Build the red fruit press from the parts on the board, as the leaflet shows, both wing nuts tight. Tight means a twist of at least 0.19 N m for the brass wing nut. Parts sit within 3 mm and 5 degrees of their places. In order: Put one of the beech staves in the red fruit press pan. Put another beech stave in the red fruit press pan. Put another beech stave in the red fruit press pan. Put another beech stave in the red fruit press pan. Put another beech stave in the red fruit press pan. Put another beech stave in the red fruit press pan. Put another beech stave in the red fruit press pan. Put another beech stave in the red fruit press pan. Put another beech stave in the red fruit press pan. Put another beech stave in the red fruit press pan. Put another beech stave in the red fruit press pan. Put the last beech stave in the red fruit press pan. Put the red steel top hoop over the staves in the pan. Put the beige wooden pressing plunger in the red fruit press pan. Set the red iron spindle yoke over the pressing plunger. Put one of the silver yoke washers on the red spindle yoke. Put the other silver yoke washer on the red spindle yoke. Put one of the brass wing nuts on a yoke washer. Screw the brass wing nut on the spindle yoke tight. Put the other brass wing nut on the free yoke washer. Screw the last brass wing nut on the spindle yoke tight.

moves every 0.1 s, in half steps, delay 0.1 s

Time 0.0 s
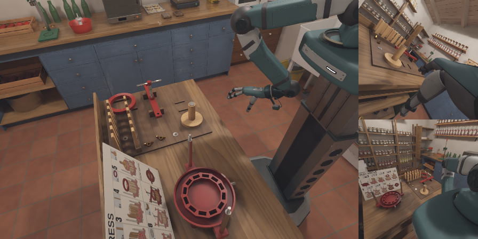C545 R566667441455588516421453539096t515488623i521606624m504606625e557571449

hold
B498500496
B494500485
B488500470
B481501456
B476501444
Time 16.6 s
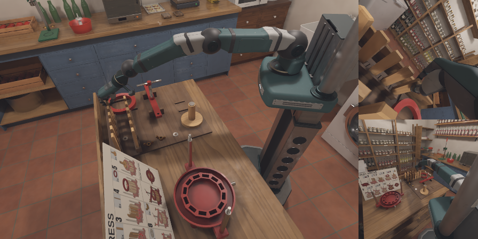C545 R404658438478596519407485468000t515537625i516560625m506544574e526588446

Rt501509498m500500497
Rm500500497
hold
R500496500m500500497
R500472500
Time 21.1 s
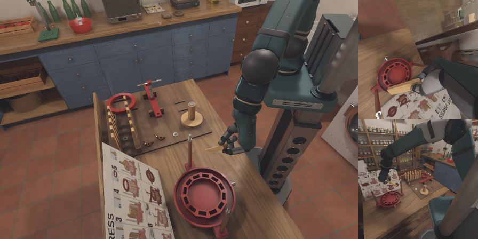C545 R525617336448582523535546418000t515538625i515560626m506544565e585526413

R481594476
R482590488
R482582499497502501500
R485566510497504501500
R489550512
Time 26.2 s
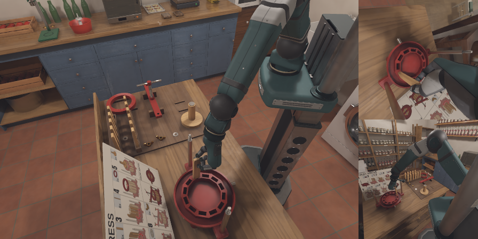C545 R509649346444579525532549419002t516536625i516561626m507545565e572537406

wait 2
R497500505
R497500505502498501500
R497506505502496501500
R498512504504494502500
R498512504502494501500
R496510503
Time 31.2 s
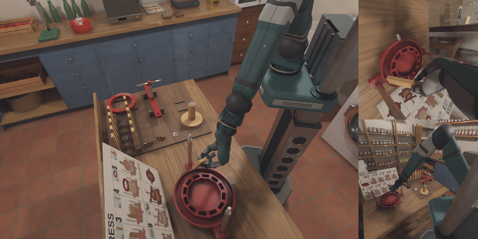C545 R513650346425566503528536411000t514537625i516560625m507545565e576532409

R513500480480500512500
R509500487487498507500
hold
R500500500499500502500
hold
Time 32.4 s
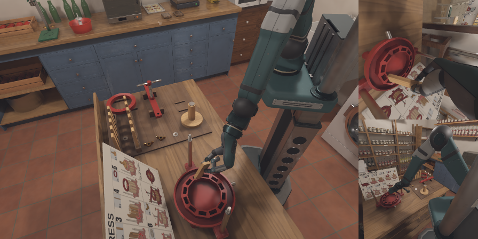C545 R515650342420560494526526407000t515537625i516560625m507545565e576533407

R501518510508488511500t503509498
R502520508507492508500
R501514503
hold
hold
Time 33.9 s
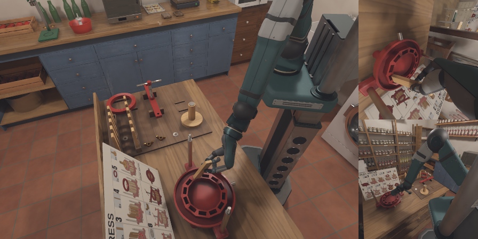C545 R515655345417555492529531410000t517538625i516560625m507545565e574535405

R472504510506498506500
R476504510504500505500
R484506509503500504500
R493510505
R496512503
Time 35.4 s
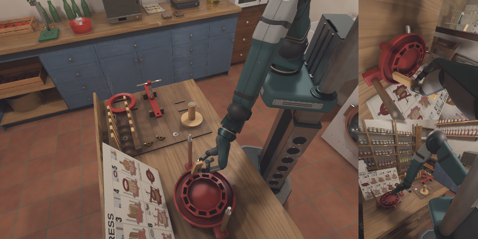C545 R511656345414551492531538413000t516538625i516560626m507545565e572537405

R516502475509490500500
R512502486504494500500
hold
hold
hold
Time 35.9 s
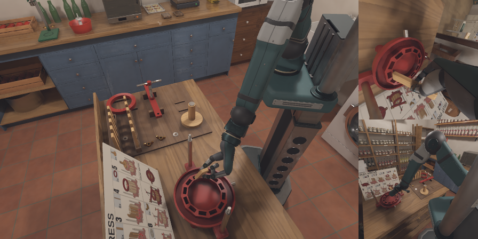C545 R514656340415552489537543417000t515538625i516560626m507545565e574538403

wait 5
R495502502500502500500
R490504506498504499500
R492506507
R497508505
R498508504502500501500
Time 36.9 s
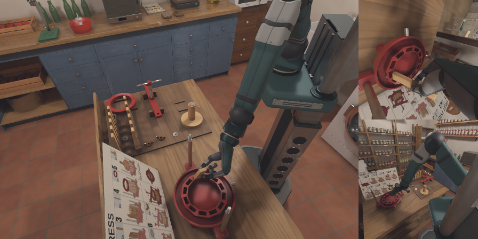C545 R512657341415552490535542416000t515538625i516560626m507545565e573538403

R498506504
hold
hold
hold
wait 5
R502502501
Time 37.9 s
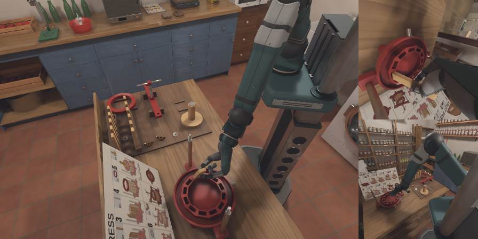C545 R512659341415552490535543417000t515538625i516560626m507545565e572539402

R501506503
R499508502
R498506504
R497502510502500501500
R497498514503500504500
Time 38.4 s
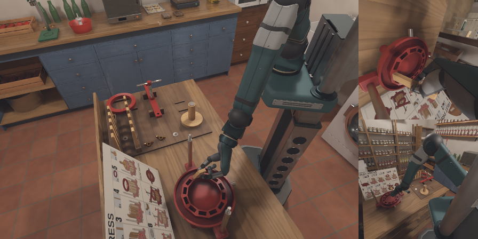C545 R512660342415552491535543417000t515538625i516560626m507545565e571540402

R495500518503498504500
R494502520503498504500
R494504520503500504500
R493506517504500502500
R493510512
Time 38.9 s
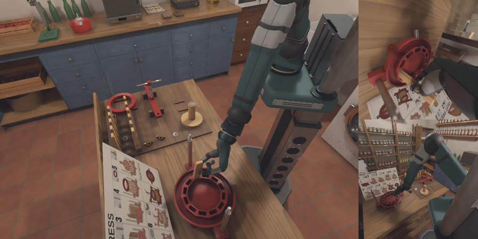C545 R511660346413549491535546418000t517537625i516560626m507545565e571539403

R495512509502500501500t497508498i501491498
R497510505
R498508504
hold
hold
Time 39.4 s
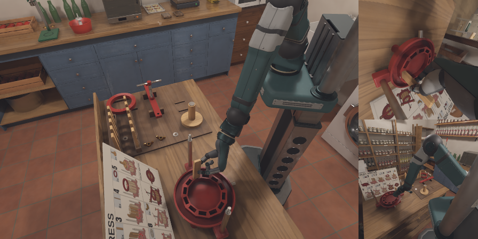C545 R510663348413549491535547419001t517536625i515560626m507545565e569541402

hold
Rt498505499i501495499
Rt501500500i500499500
Rt500498500i500502500
Rt500496500i499504500
Rt499489499i500510499m500500502
Rt499484499i500515499m500498504
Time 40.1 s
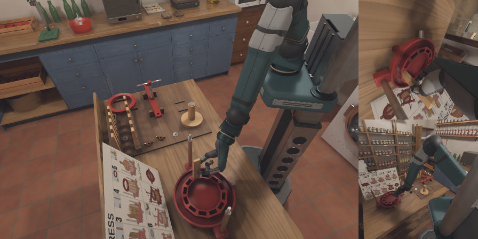C545 R510663348413549491535547419005t517534626i515562626m507545565e569541402

Rt498489499i500508499m500499503
Rm500499506
Rm500500506
Rt500501500i500499500
hold
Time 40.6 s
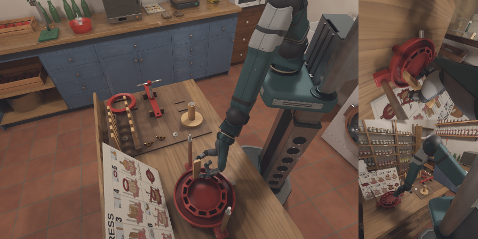C545 R510663348413549491535547419023t515521625i515573625m507543571e569541402

hold
R500472500
R500440500
R502418501
R501410503m500500501
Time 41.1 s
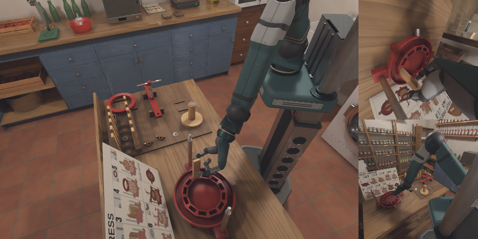C545 R510657348413549491535547419022t516522625i515573625m507543574e572537405

R497412501
R495416502
R487418507497506496500
R475422512495514493500
R461446518492520489500
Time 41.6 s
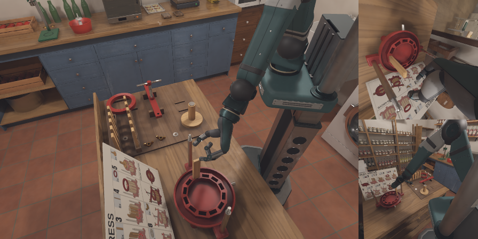C545 R509633348413549492534546418022t516522625i515573625m507543574e582525417

R449474523490526485500
R445492523488530484500
R444500524488530484500
R443506526488530484500
R445508527487530486500
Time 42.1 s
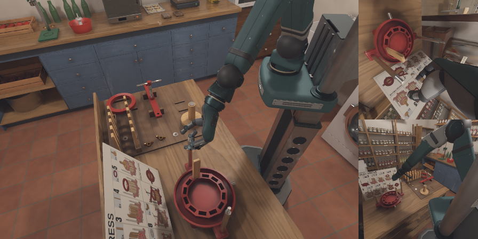C545 R497626354421560507518534408022t516522625i515573625m507543574e580524421

R445510527487530486500
R445512527487530486500
R443512526487530486500
R442512528487530486500
R442510528486530488500
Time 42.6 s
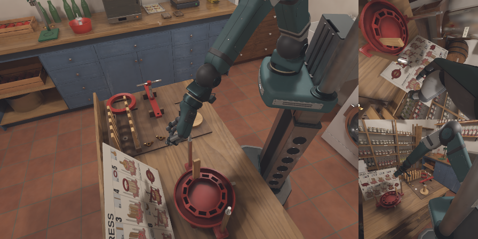C545 R483630361434572520494522403022t516522625i515573625m507543574e571529421

R445512527486528488500
R444512529486528488500
R444512529485530490500
R444512529485530490500
R443512531485530490500
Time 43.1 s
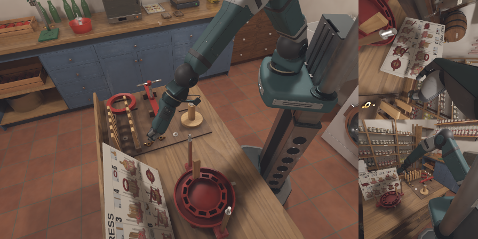C545 R468634369450582527469511406022t516522625i515573625m507543574e562535421

R443512531485530490500
R441512530485530490500
R443512531485530490500
R443514531485530490500
R443514531485530490500
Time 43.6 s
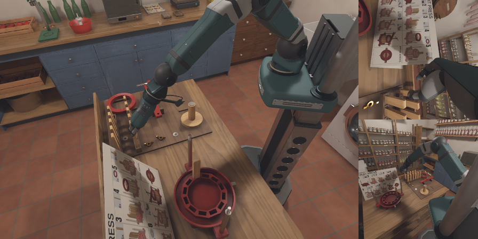C545 R453637377467591526444504417022t516522625i515573625m507543574e552543422

R443512531484530491500
R442512532484530491500
R442514532486528492500
R442514532483528493500
R442514532483530493500
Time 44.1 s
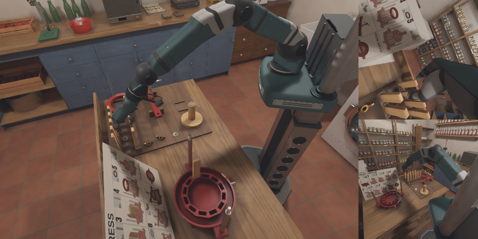C545 R438641385483597520423500436022t516522625i515573625m507543574e542555424

R442514532484530491500
R441514534484530491500
R442514532485528494500
R450512530487526495500
R470508518490516497500
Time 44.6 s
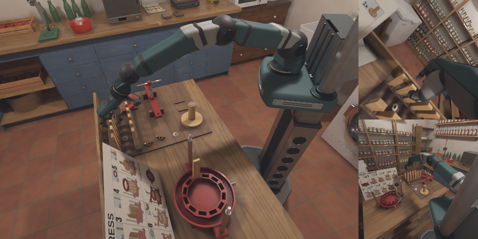C545 R422645393495600508408499460022t516522625i515573625m507543574e533573428

hold
hold
hold
R499524502
R499548502
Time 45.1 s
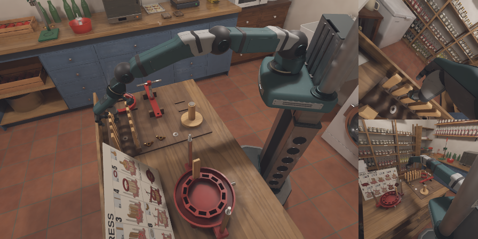C545 R419646395497600505406498467022t516522625i515573625m507543574e531579429

R500554500
R500544500
R502526501
hold
hold
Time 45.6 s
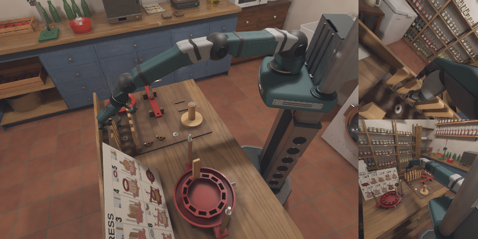C545 R419658395497600505406498467022t516522625i515573625m507543574e530585428

hold
Rt500506500i500496500
hold
Ri500496500
Rt499505500i500496500
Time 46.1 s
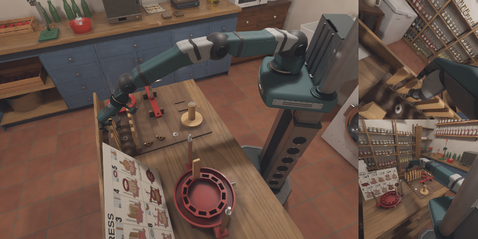C545 R419658395497600505406498467015t516526625i515570625m507543574e530585428

Rt499505500i500496500
Rt500505500i500496500
Rt500505500i500496500
Rt500505500i500496500
Rt500505500i500495500
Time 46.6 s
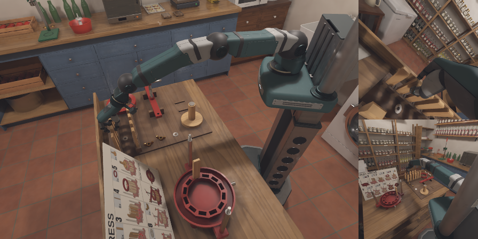C545 R419658395497600505406498467006t515533625i515564625m507543574e530585428

Rt500505500i500495500
Rt500505500i501495500
Rt500502499i500499499
Rt501505498i501495498m500500498
Rt501507497i501494498m500500497
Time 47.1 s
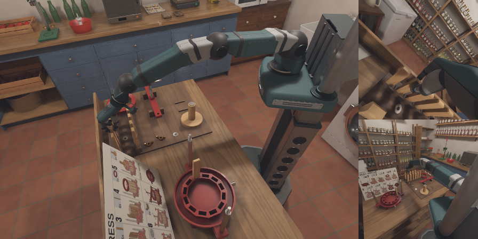C545 R419658395497600505406498467001t515537625i516561625m507543574e530585428

hold
Rt500506498m500500497
Ri501494498m500500497
Rm500500497
hold
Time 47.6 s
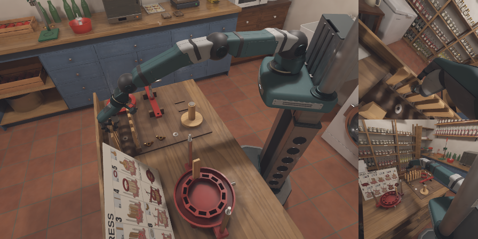C545 R419658395497600505406498467000t515538624i516560625m507544570e530585428

R500494500m500500497
R500470500
R502442501
R512422504m500500497
R521414507500500500500
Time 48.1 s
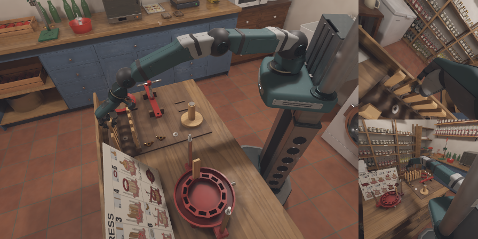C545 R419649395496600505406498467000t515537624i516560625m507544567e530581428

R535408512
R543406512
R550404509497504496500
R554412504495508493500
R555434491491514486500
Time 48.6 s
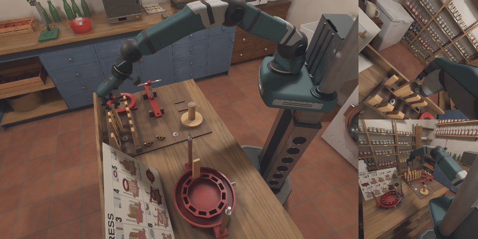C545 R430625397497600503405498469000t515538624i516560625m507544564e540556431

R555460477487520482500
R548482469485526478500
R543496466485526478500
R541502465487526477500
R541502465487528477500
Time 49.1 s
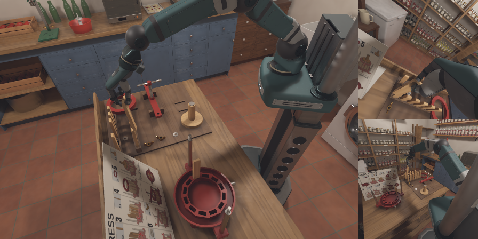C545 R444617390513599489401512488000t515538624i516560625m507544564e547545430

R542502464489528478500
R543504466491528479500
R544504465491528479500t502506498m500501500
R545504463493528480500
R545506463493530480500
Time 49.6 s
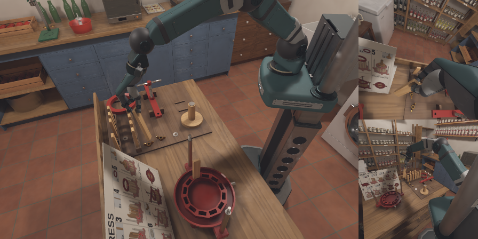C545 R456618380528592474406531512000t515537624i516560625m507544564e550543427

R547508464495530479500
R548514465495530479500
R551522464497530480500
R557538465500530479500
R562554465501530480500
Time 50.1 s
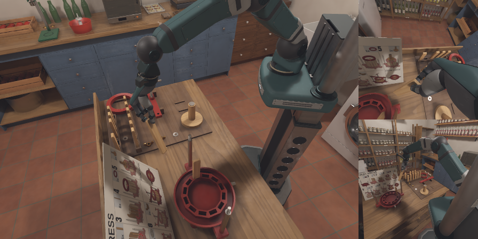C545 R470622370535585461420549535000t516537624i516560625m507545564e553542422

R562568465503528481500
R561576467504526484500
R552578471504518488500
R539574473501508494500
R524562477
